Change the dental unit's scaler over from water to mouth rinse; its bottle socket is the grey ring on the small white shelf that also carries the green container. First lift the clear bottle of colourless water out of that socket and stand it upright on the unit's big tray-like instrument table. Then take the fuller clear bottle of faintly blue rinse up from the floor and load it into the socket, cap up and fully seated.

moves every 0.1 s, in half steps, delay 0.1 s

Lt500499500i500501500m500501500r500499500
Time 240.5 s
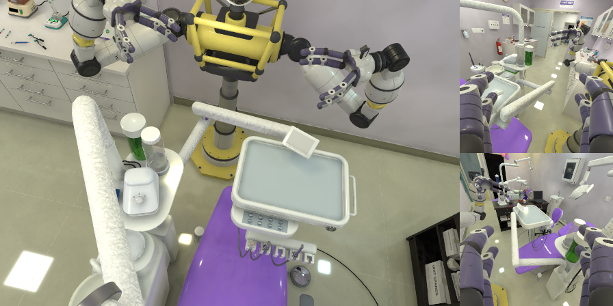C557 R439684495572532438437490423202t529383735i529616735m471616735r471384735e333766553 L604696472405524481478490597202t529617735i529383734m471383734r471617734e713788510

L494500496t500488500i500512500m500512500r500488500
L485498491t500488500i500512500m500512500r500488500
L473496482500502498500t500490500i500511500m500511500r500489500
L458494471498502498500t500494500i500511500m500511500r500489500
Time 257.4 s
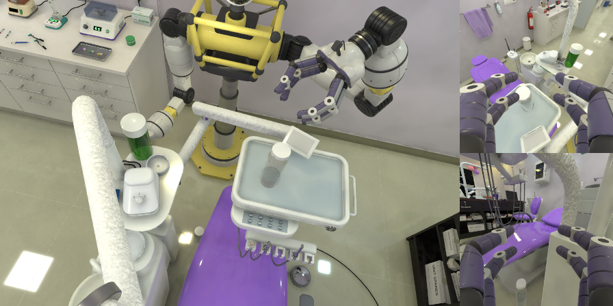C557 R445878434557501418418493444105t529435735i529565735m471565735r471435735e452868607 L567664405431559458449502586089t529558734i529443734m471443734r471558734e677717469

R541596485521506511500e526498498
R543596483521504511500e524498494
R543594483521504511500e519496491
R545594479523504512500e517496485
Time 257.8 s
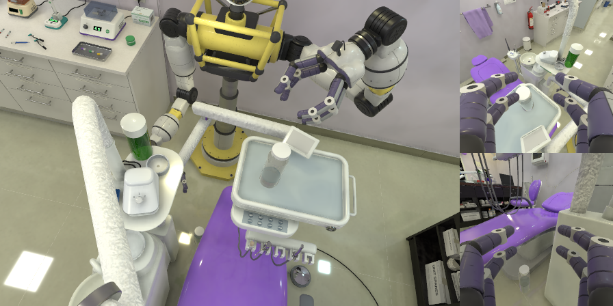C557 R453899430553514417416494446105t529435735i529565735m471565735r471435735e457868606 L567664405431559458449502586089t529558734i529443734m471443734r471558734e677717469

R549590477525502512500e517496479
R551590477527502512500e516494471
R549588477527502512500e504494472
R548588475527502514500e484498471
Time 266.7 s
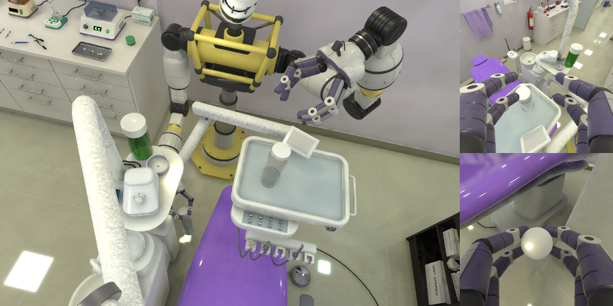C557 R464954420544558431416500446033t530471731i529530732m471545734r471456734e444889593 L567664405431559458449502586089t529558734i529443734m471443734r471558734e666722468

R500510500502500500500t499511496m500463488r500536489
R500526498506500504500
R502542498511500507500
R502558500515500511500
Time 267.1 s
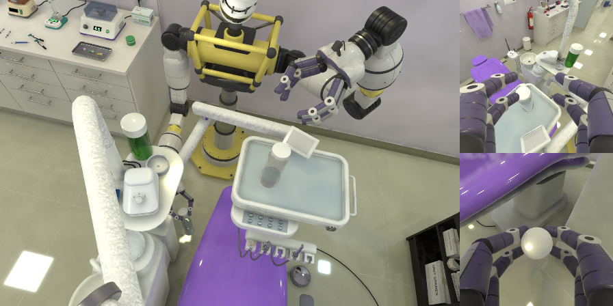C557 R464957420544560433416501446033t530471731i529530732m471545734r471456734e444889592 L567664405431559458449502586089t529558734i529443734m471443734r471558734e666722468

R502570498519500513500
R502576498521500513500
R502576498521500515500
R502572500519502515500
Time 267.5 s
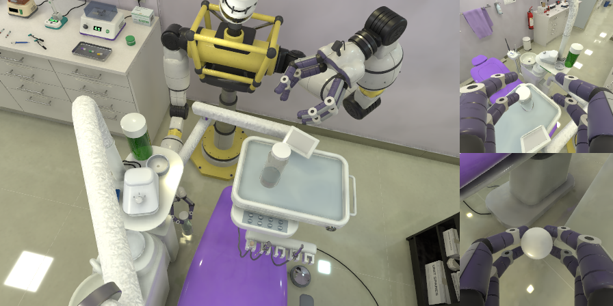C557 R464973419539571442416501445033t530471731i529530732m471545734r471456734e444887583 L567664405431559458449502586089t529558734i529443734m471443734r471558734e666722468

R502564500517502513500
R502550500511502509500
R500532500506500506500
R500522504t500511497i500481494r500537488
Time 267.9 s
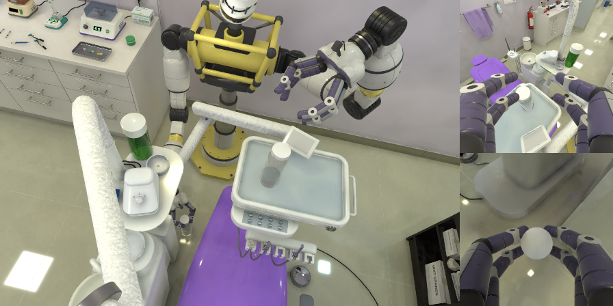C557 R465988419533580450416501446033t530471731i529530732m471545734r471456734e446884573 L567664405431559458449502586089t529558734i529443734m471443734r471558734e666722468

R498514502
R500510502
Rr500536488
hold
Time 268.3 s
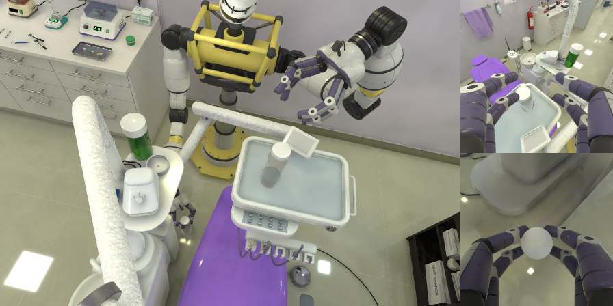C557 R465992419532581452416501445033t530471732i529530732m471545734r471456734e445883571 L567664405431559458449502586089t529558734i529443734m471443734r471558734e666722468

hold
R500504500t500506498i500489497m500479495r500521495
Rt500501500i500499500m500498500r500502500
Rt500498500i500502500m500502500r500498500
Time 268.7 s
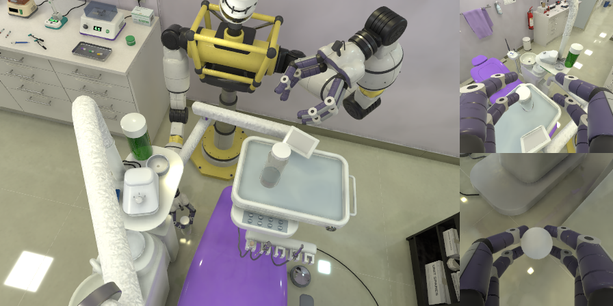C557 R465992419532581452416501446034t530471732i529530732m471545734r471456734e445883571 L567664405431559458449502586089t529558734i529443734m471443734r471558734e666722468

Rt500497500i500504500m500504500r500497500
Rt500487500i500513500m500509500r500492500
Rt499472501i500525501m500520500r500480500
Rm500513500r500483500
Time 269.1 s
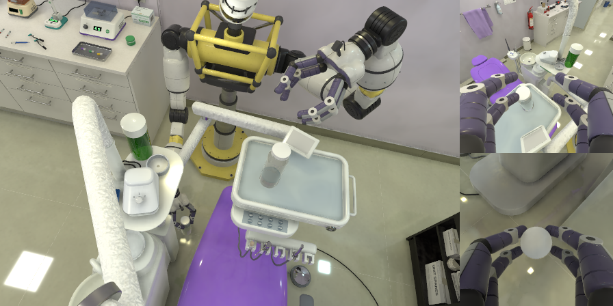C557 R465992420532582452416501446046t530464733i529536733m471550734r471451734e445883571 L567664405431559458449502586089t529558734i529443734m471443734r471558734e666722468

Rt500489501i500513501m500503500r500494500
Rt500499501m500495500r500505500
hold
hold
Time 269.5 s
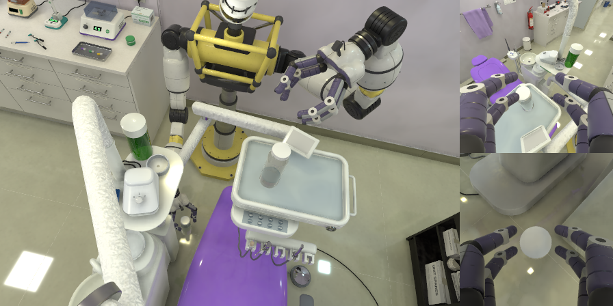C557 R465992420532582452416501446089t530442734i529557734m471560734r471438734e445883571 L567664405431559458449502586089t529558734i529443734m471443734r471558734e666722468

hold
hold
hold
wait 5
R498500502496500498500
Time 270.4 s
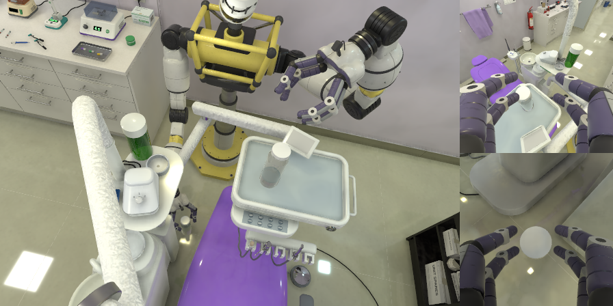C557 R465992420532582452416501446089t529442734i529557734m471558734r471442734e445883571 L567664405431559458449502586089t529558734i529443734m471443734r471558734e666722468

R496500502492500495500
R496500506487500491500
R496498504483500489500
R495500508481500489500
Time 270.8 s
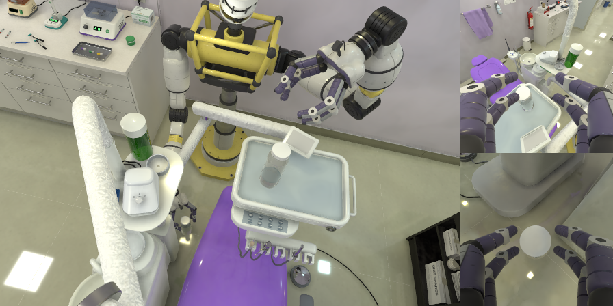C557 R464992420535578448416500446089t529442734i529557734m471558734r471442734e444884574 L567664405431559458449502586089t529558734i529443734m471443734r471558734e666722468

R494502506481500487500
R492502507481500487500
R492500507483500489500
R496500506485500491500
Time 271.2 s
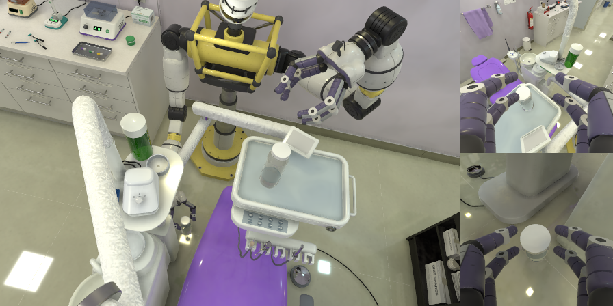C557 R464992420540567438416500445089t529442734i529557734m471558734r471442734e442886579 L567664405431559458449502586089t529558734i529443734m471443734r471558734e666722468

R496500504487502491500
R496502504489502493500
R496500502492500495500
hold
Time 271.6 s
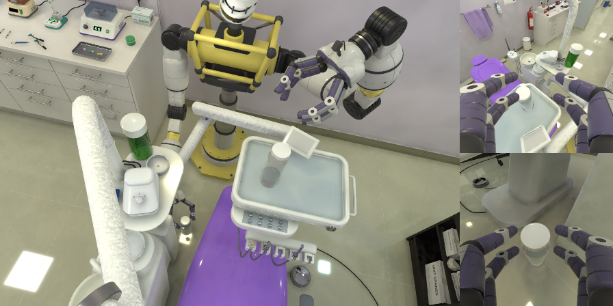C557 R463991421544559432416500446089t529442734i529557734m471558734r471442734e441887582 L567664405431559458449502586089t529558734i529443734m471443734r471558734e666722468

hold
R500500500
hold
R502500502t500502500i500498500m500498500r500503500
R506500502t500509499i500487499m500487499r500514499
Rt500503500i500496500m500496500r500504500
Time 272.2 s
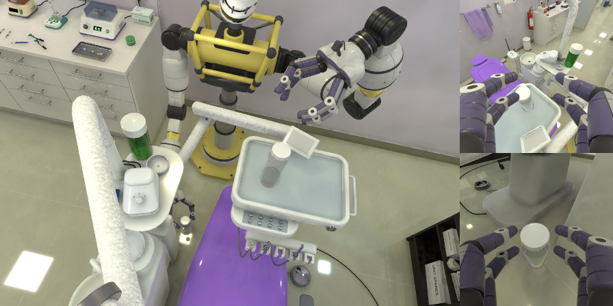C557 R463991421545557431416500446089t529443734i529557734m471558734r471442734e441887582 L567664405431559458449502586089t529558734i529443734m471443734r471558734e666722468

R504502500t500512499i500484498m500484498r500516498
Rt500498501i500505501m500504501r500496501
Rr500494501
Rm500509501r500491501
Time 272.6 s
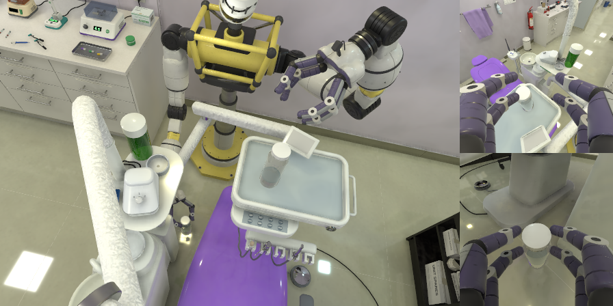C557 R464991421545557431416500446067t529452734i529545733m471547734r471453734e441887582 L567664405431559458449502586089t529558734i529443734m471443734r471558734e666722468

Rm500504500r500496500
Rt500505500i500495500m500495500r500505500
Ri500495500m500495500r500505500
Rt500506500i500495500m500495500r500505500
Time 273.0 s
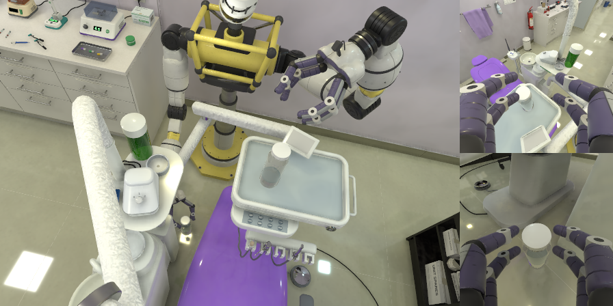C557 R464991421545557431416500446079t529448735i529553735m471554735r471446735e441887582 L567664405431559458449502586089t529558734i529443734m471443734r471558734e666722468

Rt500506500i500495500m500495500r500505500
Rt500506500i500495500m500495500r500505500
Rt500506500i500495500m500495500r500505500
Rt500506500i500495500m500500499r500501500
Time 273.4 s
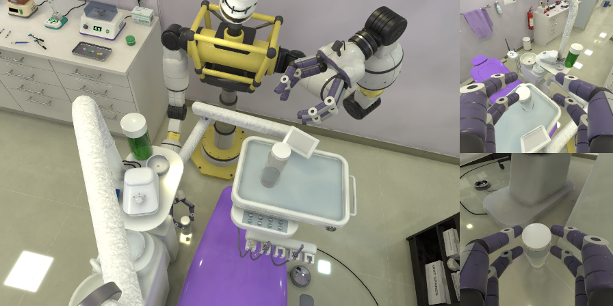C557 R464991421545557431416500446064t529456735i529546735m471548735r471453735e441887582 L567664405431559458449502586089t529558734i529443734m471443734r471558734e666722468

Rt500506500i500495500m500501500
Rt500501500i500495500
Rt500504499i500496499m500495499r500505499
Rt500513496i500483495m500481496r500519495
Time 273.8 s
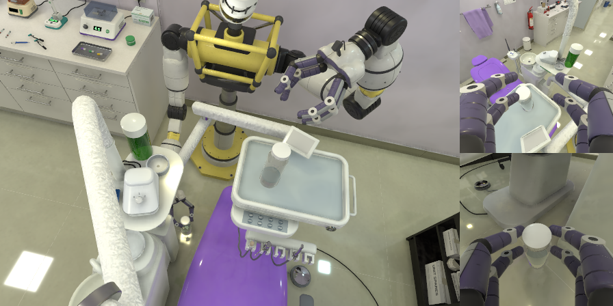C557 R464991421545557431416500446055t529461735i529542735m471549735r471454735e441887582 L567664405431559458449502586089t529558734i529443734m471443734r471558734e666722468

Rt500523492i500470490m500469491r500531490
Rt500525491i500465488m500464489r500536489
R500498500i500465488
Rr500534490
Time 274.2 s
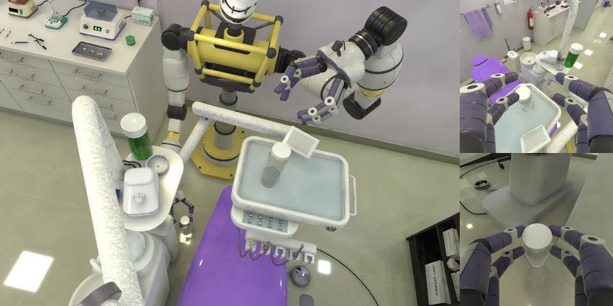C557 R464991421545557431416500446050t530464734i529540734m471546734r471457733e441887582 L567664405431559458449502586089t529558734i529443734m471443734r471558734e666722468

R500490500
R500478500
R494456502
R488436507
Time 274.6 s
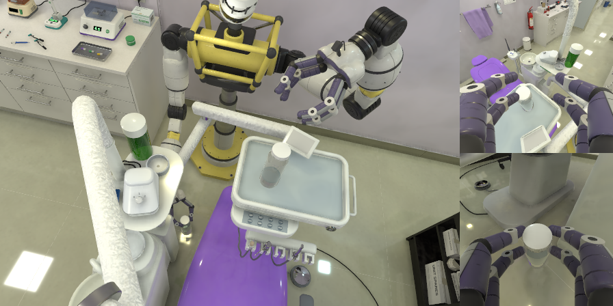C557 R464990422545557431416500446050t530465733i529540734m471546734r471457734e441887583 L567664405431559458449502586089t529558734i529443734m471443734r471558734e666722468

R475424514
R465418520
R457412523
R460412525
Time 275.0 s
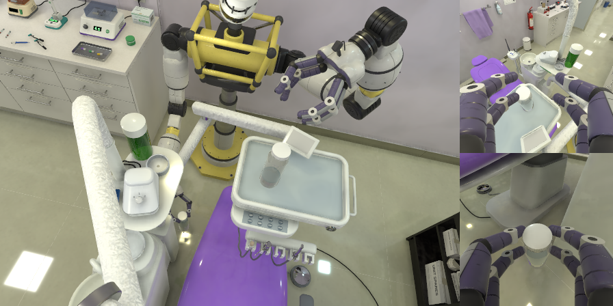C557 R459975425543558431416500447050t530465733i529540734m471546734r471457734e440890594 L567664405431559458449502586089t529558734i529443734m471443734r471558734e666722468

R463420523498498498500
R469430518
R477450512
R484468507
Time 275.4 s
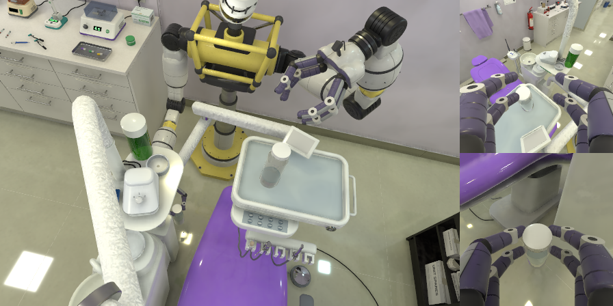C557 R451958430543558431415500447050t530465733i529540734m471546734r471457734e436891602 L567664405431559458449502586089t529558734i529443734m471443734r471558734e666722468

R494484502
hold
hold
hold
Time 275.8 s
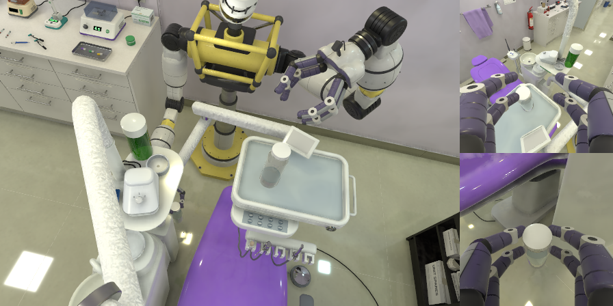C557 R449954431544558431416500446050t530465733i529540734m471546734r471457734e434891604 L567664405431559458449502586089t529558734i529443734m471443734r471558734e666722468

R496488502
R490474503
R482454505
R476438508
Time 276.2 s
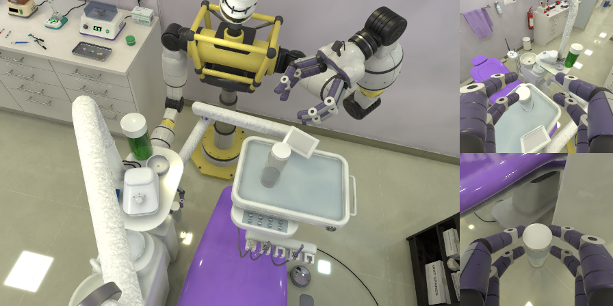C557 R448951431544557431416500446050t530465733i529540734m471546734r471457734e434891604 L567664405431559458449502586089t529558734i529443734m471443734r471558734e666722468

R471418510500498500500
R465402510
R465392510e472498498
R471394510500496498500e473498492
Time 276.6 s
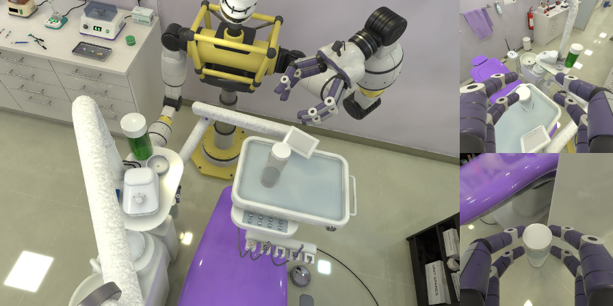C557 R442935433544558431416500446050t530465733i529540734m471546734r471457734e430891607 L567664405431559458449502586089t529558734i529443734m471443734r471558734e666722468

R477392510 L500500500
R481390511500498498500
R487388515
R491386515
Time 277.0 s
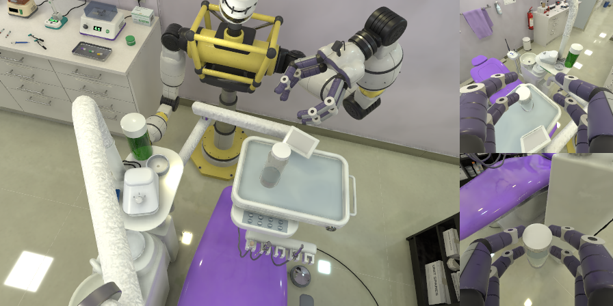C557 R436912436544558431416500446050t530465733i529540734m471546734r471457734e425890606 L566664405431559458449502586089t529558734i529443734m471443734r471558734e666722468

R495388514500498500500
R497388514e482494471
R497390514500500498500
R497388514
